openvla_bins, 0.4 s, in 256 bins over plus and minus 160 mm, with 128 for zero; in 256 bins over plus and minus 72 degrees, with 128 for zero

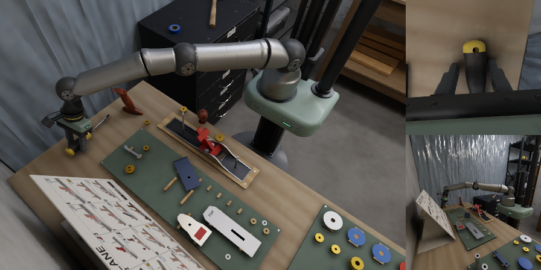R -445 36 940, -18 78 60, -89 -39 25, 47. Base. Camera 1639, 3 -57 -82

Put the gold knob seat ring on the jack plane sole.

137 106 111 127 128 128 94 128 128 128
